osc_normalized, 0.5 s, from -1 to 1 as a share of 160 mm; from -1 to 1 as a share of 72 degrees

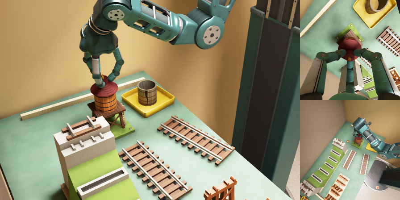R 471 -109 180, 0 0 -100, -35 94 0, 23, tips 0 -20 152, 17 10 152, -17 10 152. Base. Camera 790 679 726, -41 -69 -60, -85 52 -2

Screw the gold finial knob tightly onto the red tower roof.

[0.034, 0.014, 0.211, 0.000, 0.001, 0.035, 0.47, 0.000, -0.037, -0.001, 0.043, 0.026, 0.003, -0.046, 0.024, 0.000, 0.000, 0.000, 0.000]
